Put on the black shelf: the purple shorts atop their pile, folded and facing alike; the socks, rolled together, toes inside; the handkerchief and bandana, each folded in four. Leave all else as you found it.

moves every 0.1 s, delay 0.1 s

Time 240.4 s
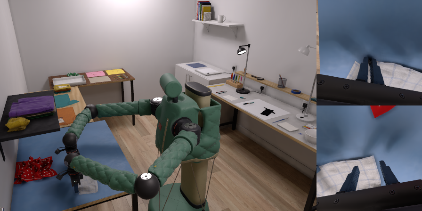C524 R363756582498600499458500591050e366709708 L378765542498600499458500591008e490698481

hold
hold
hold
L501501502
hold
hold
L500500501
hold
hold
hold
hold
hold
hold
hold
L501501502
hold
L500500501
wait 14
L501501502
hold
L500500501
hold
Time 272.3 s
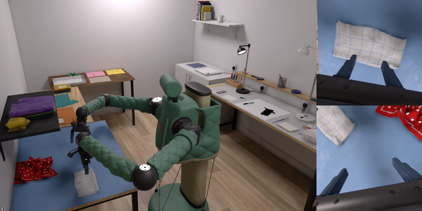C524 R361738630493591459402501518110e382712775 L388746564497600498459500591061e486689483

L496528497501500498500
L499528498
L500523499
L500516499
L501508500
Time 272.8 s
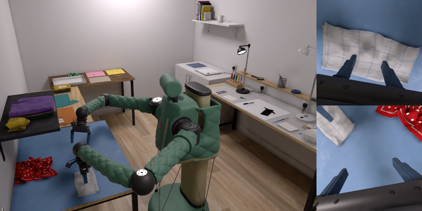C524 R361738630493591459402501518110e382711775 L386761562500600500459501591061e484697484

hold
hold
hold
L501499500
L501501500
L501502499
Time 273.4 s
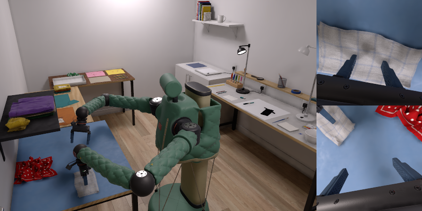C524 R361738630493591459402501518110e382711775 L385763563500600500459500591061e484698484

L501501499
L501501500
L501501500500500500487
hold
hold
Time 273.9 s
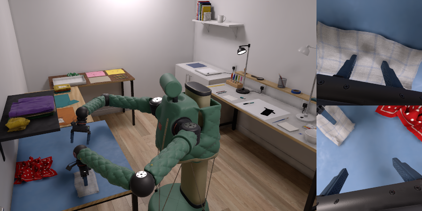C524 R361738630493591459402501518110e382711775 L385765563500600500459500591061e484699484

L501501500
hold
L501501499
L501501499500500500490
L501502499500500500490
L501501500500500500497
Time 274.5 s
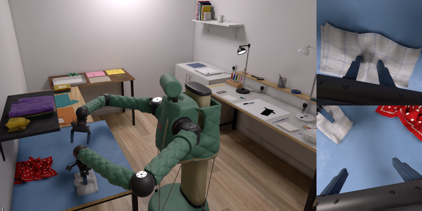C524 R361738630493591459402501518110e382711775 L385765562500600500459500591038e484699484

hold
hold
hold
L502501499500500500490
hold
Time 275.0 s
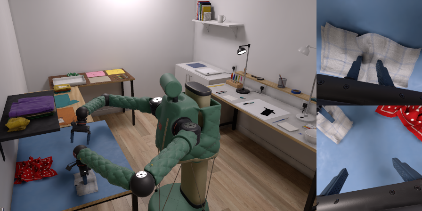C524 R361738630493591459402501518110e382711775 L385765563500600500459500591035e484699484

L502501499500500500497
hold
L501502500500500500490
L501501500
L501501500500500500497
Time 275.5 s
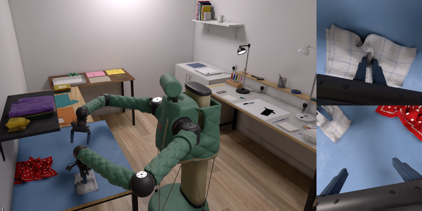C524 R361738630493591459402501518110e382711775 L385765563500600500459500591013e484699484

hold
L502502499500500500495
L502501499500500500495
hold
hold
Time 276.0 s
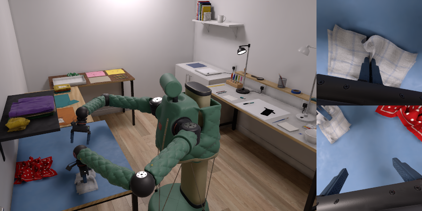C524 R361738630493591459402501518110e382711775 L385765562500600500459500591003e484699484

hold
hold
L501502500
hold
L502501500
hold
hold
hold
hold
hold
hold
hold
hold
hold
L501502500
hold
L501501500
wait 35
L502496499
L502490499
L501481500
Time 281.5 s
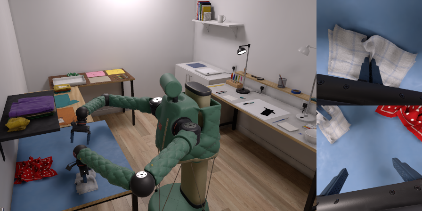C524 R361738630493591459402501518110e382711775 L386764562500600500459500591003e484699484

L501475501
L501473501
L501474500
L501473500500501500500e496489503
L501473500500503500500e498487502
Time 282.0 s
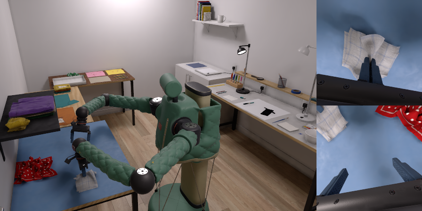C524 R361738630493591459402501518110e382711775 L385751563500600500459500591003e484695484

L502475500500506500500
L502475501500508500500
L502474502500509500500
L502475502500509500500
L502475502500509500500
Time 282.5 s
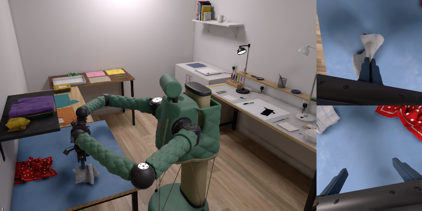C524 R361738630493591459402501518110e382712775 L386738563500600500471500596003e484688484

L503477503500508500500
L503481503500507500500
L503485502501505500500
L502492500
L501497499500501500500
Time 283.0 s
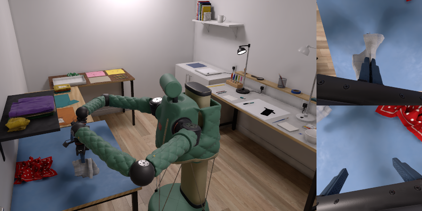C524 R361738630493591459402501518110e382712775 L386728565500600501483500599003e484684485

hold
hold
hold
hold
hold
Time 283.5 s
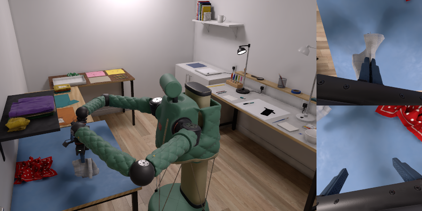C524 R361738630493591459402501518110e382712775 L386728565500600500483500599003e484684485

hold
hold
hold
hold
hold
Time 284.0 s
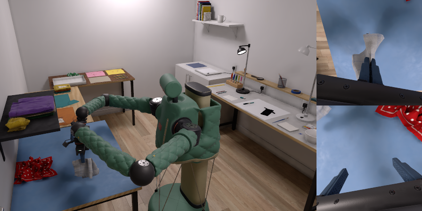C524 R361738630493591459402501518110e382712775 L386728565500600500483500599003e484684485

hold
hold
hold
L502491498e500496500
L503482496501499501500
